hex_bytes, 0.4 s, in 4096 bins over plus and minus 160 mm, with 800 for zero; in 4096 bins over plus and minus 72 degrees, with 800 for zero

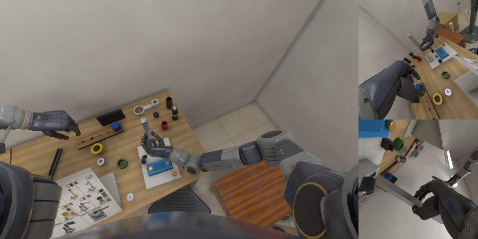R -134 662 292, -46 0 89, -89 0 -46, 15, tips 15 31 124, 24 61 125, 7 61 125, -10 43 56, -22 42 51. L -406 552 243, 0 100 0, -93 0 -36, 14, tips 15 -26 125, 15 -67 125, 6 -43 74, -10 -40 66, -22 -39 59. Base. Head 0 60. Camera 854, 0 87 49, 100 0 0

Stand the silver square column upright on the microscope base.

83B8107EB7EC7F680DFF5800800800800800800800800800800800800800800800800800800800800800DB7800800800800800800800800800800800800800800800800800800800800
